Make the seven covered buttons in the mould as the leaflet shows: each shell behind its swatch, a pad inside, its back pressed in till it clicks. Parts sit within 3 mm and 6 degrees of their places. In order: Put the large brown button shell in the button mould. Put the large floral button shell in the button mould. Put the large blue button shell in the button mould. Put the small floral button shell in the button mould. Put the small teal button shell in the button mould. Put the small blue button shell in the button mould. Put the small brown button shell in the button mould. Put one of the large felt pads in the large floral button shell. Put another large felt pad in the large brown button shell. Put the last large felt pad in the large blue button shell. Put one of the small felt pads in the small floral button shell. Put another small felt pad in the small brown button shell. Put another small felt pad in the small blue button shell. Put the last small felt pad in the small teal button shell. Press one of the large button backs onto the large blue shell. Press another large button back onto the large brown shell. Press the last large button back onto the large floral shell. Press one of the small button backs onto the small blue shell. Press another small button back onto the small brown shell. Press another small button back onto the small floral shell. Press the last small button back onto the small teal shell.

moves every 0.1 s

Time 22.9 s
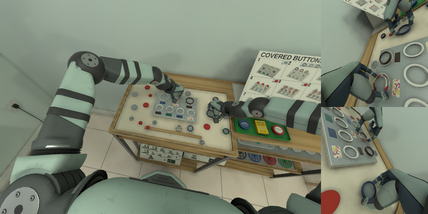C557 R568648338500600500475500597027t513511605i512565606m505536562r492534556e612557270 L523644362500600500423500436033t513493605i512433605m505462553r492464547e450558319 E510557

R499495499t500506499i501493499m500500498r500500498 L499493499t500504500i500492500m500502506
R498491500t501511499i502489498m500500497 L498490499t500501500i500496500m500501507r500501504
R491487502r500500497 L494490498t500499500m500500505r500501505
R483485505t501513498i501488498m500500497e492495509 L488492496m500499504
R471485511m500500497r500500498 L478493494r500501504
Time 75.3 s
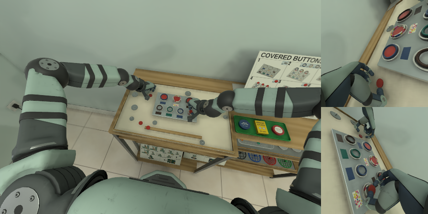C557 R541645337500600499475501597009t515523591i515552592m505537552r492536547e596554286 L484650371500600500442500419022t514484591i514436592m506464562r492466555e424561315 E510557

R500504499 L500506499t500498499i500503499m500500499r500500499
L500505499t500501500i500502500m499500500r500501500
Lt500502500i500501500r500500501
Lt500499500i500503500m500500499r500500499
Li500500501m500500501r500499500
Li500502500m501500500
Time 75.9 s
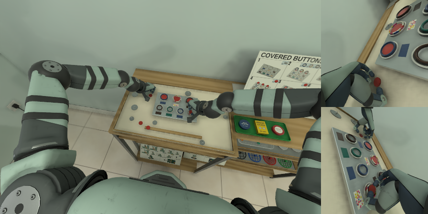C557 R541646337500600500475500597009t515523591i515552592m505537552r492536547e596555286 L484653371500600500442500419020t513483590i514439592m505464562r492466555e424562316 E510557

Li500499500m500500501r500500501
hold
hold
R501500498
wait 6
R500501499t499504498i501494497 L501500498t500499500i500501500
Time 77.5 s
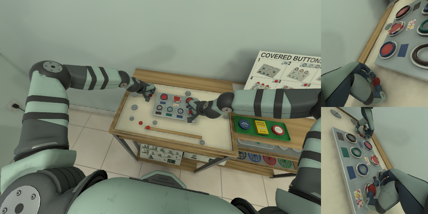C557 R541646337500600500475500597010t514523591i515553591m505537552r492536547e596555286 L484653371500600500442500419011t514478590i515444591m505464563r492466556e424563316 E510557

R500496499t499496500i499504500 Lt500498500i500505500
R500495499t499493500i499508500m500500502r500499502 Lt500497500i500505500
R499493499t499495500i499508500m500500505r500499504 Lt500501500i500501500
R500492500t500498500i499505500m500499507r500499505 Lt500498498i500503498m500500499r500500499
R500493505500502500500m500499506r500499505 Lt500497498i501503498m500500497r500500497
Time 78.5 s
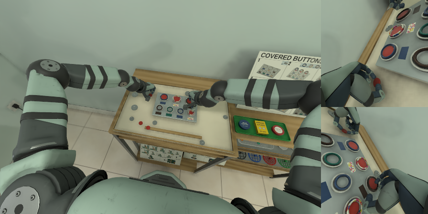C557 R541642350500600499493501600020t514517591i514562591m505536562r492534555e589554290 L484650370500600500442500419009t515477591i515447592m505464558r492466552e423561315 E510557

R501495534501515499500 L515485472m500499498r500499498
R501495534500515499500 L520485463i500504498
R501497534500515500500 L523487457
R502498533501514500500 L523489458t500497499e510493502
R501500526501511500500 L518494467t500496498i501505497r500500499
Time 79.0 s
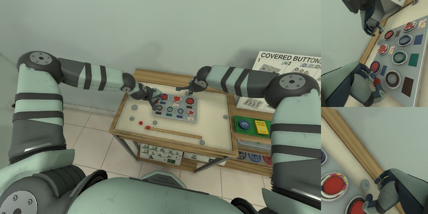C557 R542640368500600499520501598020t514517591i514562591m505536562r492534555e574557297 L495644352500600501442501419009t515477591i515447592m505463556r492465550e425555315 E510557

R501502517501508500500 L512500478499500500500t500497498i501504498m500500499r500499499
R501502507 L506501488t500496498i501505498
Lt499498499i500504499
R500499499
Li501504498m500500501r500501501
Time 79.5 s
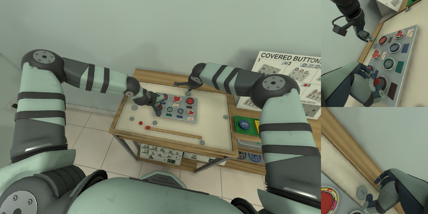C557 R542641373500600500526500596020t514517591i514562591m505536562r492534555e569560299 L498644346500600500442500419009t514477591i515447592m505463555r492464549e427554315 E510557

hold
Rt500499503i499503505
Rt500492510i498511511
Rt502481513i499521512
Rt501477510i500522507
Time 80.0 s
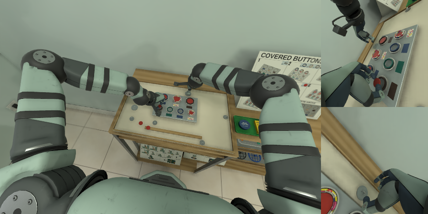C557 R542641373500600500526500596034t514509600i512574603m505536562r492534556e569560299 L498644346500600500442500419009t514477591i515448592m505463556r492465550e427554315 E510557

Rt499482503
Ri501506499
Rt498496499
hold
hold
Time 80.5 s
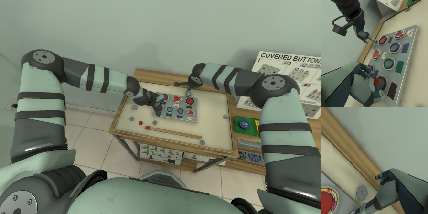C557 R542641373500600500526500596059t513490603i513586605m505536562r492534556e569560299 L498644346500600500442500419009t514477591i515448592m505463556r492465550e427554315 E510557

hold
L502503500
L503507501
L502508500
L501506500
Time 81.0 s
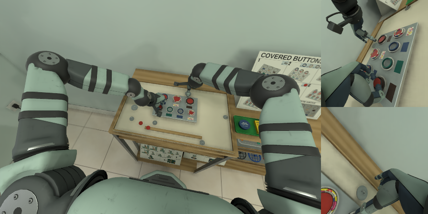C557 R542641373500600500526500596058t513490603i513586605m505536562r492534556e569560299 L498646347500600500442500419009t514477591i515448592m505463556r492465550e428556316 E510557

L500503499
hold
Lt501497498i500503499
hold
hold
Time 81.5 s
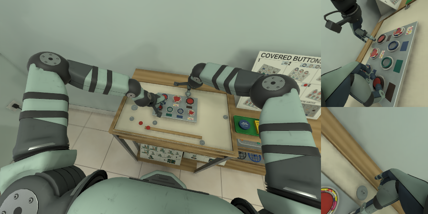C557 R542641373500600500526500596058t513490603i513586605m505536562r492534556e569560299 L498647347500600500442500419009t515477591i515447592m505463556r492465550e428556316 E510557

hold
hold
L500500499t500499499i500502499
L500501498t499500500i500501500
Lt500501500i500499500
hold
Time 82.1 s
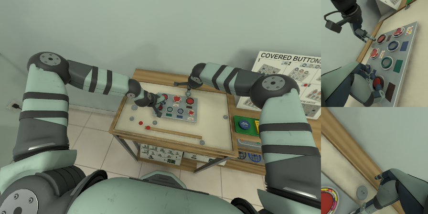C557 R542641373500600500526500596058t513490603i513586605m505536562r492534556e569560299 L498647347500600500442500419010t515477591i515447592m505463556r492465550e428556316 E510557

L500499499t500502500i500498500
L500497499t500502500i500498500
L501496499t499506500i499493500
L501495498t499506500i499492500m500501503r500501503
L501493498t499504500i499494500m500500505r500501504
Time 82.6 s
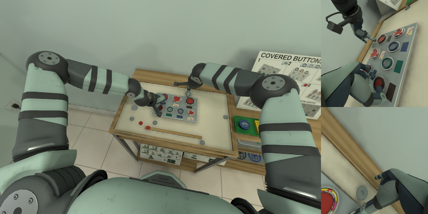C557 R542641373500600500526500596058t513490603i513586605m505536562r492534556e569560299 L499646347500600500442500419018t514482591i514441592m505463556r492466550e428556316 E510557

L499491498m500500505r500501504
L495492495r500500503
L489495490t500499500m500500502
L480499482
L473501476
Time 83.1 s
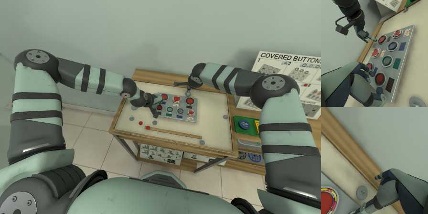C557 R542641373500600500526500596058t513490603i513586605m505536562r492534556e569560299 L494643343500600500442500419020t514483591i514438592m505463562r492466555e423553314 E510557

L469504472e468508487
L468506471500499500500
L468508472
L471509474
L478509479
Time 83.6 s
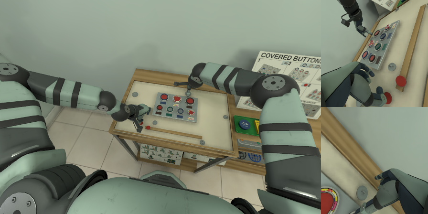C557 R542641373500600500526500596058t513490603i513586605m505536562r492534556e569560299 L478647329500600500442500418020t514483591i514438592m505463562r492466555e405558305 E510557

L485509485
L493505492
hold
hold
hold
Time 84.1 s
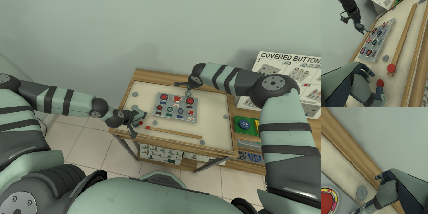C557 R542641373500600500526500596058t513490603i513586605m505536562r492534556e569560299 L474649325500600500442500418020t514483591i514438592m505463562r492466555e401560302 E510557

hold
hold
L501500499
hold
hold
L501499499
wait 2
L500503499
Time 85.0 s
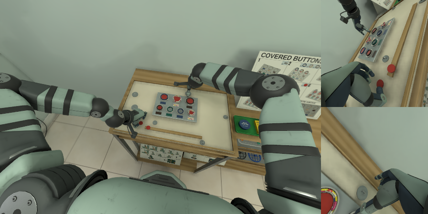C557 R542641373500600500526500596058t513490603i513586605m505536562r492534556e569560299 L474649325500600500442500418020t514483591i514438592m505463562r492466555e401560302 E510557

L500507499
L500508499
L500506499
hold
L500501499
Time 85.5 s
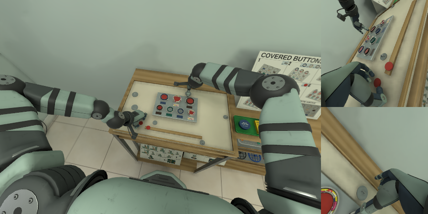C557 R542641373500600500526500596058t513490603i513586605m505536562r492534556e569560299 L473653325500600500442500419020t514483591i514438592m505463562r492466555e401563302 E510557

hold
hold
R503498495500499500500 Lt500498500i500502500
R506496491500497500500 L501501498t500495500i500505500
R510494486500494500500
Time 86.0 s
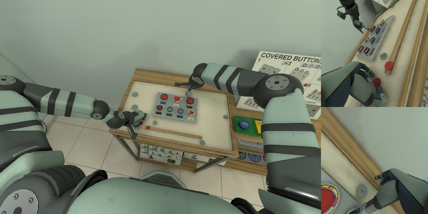C557 R543640372500600500525500597058t513490603i513586605m505536562r492534556e572559298 L473653325500600500442500418017t514481591i514440592m505463562r492466555e401563302 E510557

R513493481500491500500 Li500505500
R514492478500490500500 Lt500498500i500505500
R514492477500490500500 Li501505500
R514492478500490500500e529493485 Lt501498500i501505500
R514493478499490500500e529496484 Lt501497500i501505500
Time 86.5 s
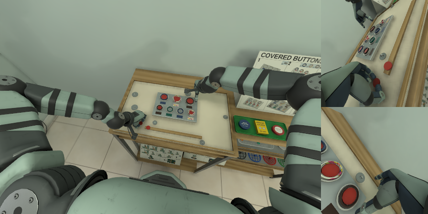C557 R549637362501600501508499600058t513490603i513586605m505536562r492534556e586553292 L473653325500600500442500419010t514477591i515447592m505463562r492466555e401563302 E510557

R514494478499490500500e527496483 Lt500500499i500501499
R513495479500490501500e524495483 Lt500498498i500503497m500500499
R510498483500492501500e518498487 L500500499t500497498i501504497m500500497r500500498
R507501488500495500500 L500499499t500495498i501505498
L499496499i501506498m500500497r500500497
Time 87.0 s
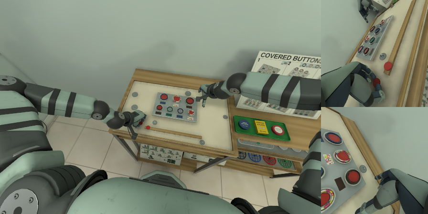C557 R555635353500600500493500600058t513490603i513586605m505536562r492534556e597551284 L473653326500600500442500419009t515477591i515447592m505463560r492466554e400563303 E510557

R501501497 L501492500t500495498m500500497
L508490502500501500500t500497499i501505498r500500498
L519489504t500498499i501504499m500500497r500500498
L534488509500502500500r500499498e535488523
L546488513500504500500i500504498m500500499
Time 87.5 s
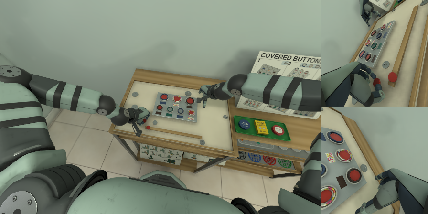C557 R555636353500600500492500600058t513490603i513586605m505536562r492534556e598551284 L481648328500600500441500420009t515477591i515447592m505463556r492466550e409558308 E510557

L551488514500504501500
L553489515500504501500
L553490515501504500500
L553491515501504500500e548500512
L552494514500504500500e546504509
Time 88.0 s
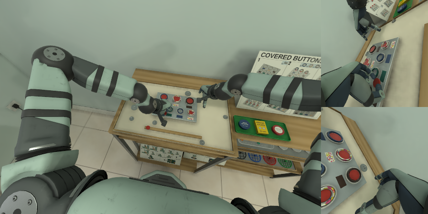C557 R555636352500600500492500600058t513490603i513586605m505536562r492534556e598551283 L508643336500600500435500424009t515477591i515447592m505463555r492465550e436553317 E510557

R499499499 L549497514500503500500
L539501511501503499500
L526504507
L512503503
hold
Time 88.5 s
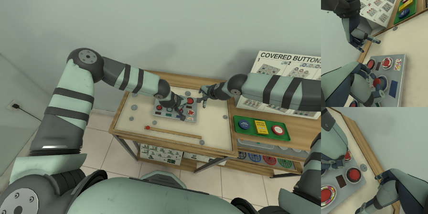C557 R555636352500600500492500600058t513490603i513586605m505536562r492534556e597551283 L526644342500600500432500427009t515477591i515447592m505463555r492465550e451556319 E510557

L499500499
hold
hold
L500503499
L500506499
